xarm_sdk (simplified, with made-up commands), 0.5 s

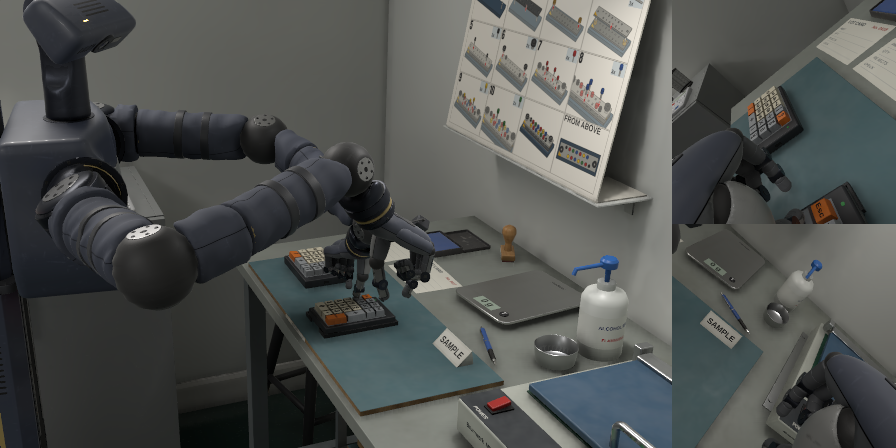R 504 -345 224, -7 -2 -100, 97 21 -7, 11, tips 15 28 124, 15 66 126, 6 43 74, -10 41 66, -21 39 60. L 533 23 54, -1 13 -99, 15 -98 -13, 8, tips 17 -32 122, 15 -67 126, 6 -43 74, -10 -40 66, -21 -39 59. Base. Camera 144 -1485 793, 21 91 -36, 97 -23 1
right.set_servo_cartesian([503.6, -344.7, 224.0, -175.7, 0.0, 102.4])
right.set_gripper_position(101)
right.move_thumb(15.1, 28.1, 124.4)
right.move_index(15.3, 65.6, 125.5)
right.move_middle(6.2, 43.4, 74.5)
right.move_ring(-9.7, 40.6, 66.2)
right.move_little(-21.5, 39.1, 59.9)
left.set_servo_cartesian([532.9, 22.8, 54.5, -172.8, -0.6, 8.9])
left.set_gripper_position(73)
left.move_thumb(16.6, -31.8, 122.1)
left.move_index(15.5, -66.7, 125.6)
left.move_middle(6.1, -43.4, 74.1)
left.move_ring(-9.9, -40.0, 65.7)
left.move_little(-21.3, -39.1, 59.2)
base.move(0.0, 0.0, 0.0)

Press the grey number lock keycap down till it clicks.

right.set_servo_cartesian([506.3, -343.7, 223.1, -175.5, 0.1, 102.4])
right.move_thumb(15.4, 28.6, 124.0)
right.move_index(15.1, 64.7, 125.4)
right.move_middle(6.1, 43.5, 74.9)
right.move_ring(-10.5, 40.6, 65.8)
right.move_little(-21.1, 38.4, 59.3)
left.set_servo_cartesian([532.2, 27.5, 56.9, -171.7, 0.5, 8.4])
left.set_gripper_position(231)
left.move_thumb(13.1, -13.3, 125.5)
left.move_index(14.5, -71.7, 125.6)
left.move_middle(6.1, -43.2, 74.0)
left.move_ring(-10.1, -40.2, 65.5)
left.move_little(-21.0, -39.1, 59.3)
base.move(0.0, 0.0, 0.1)
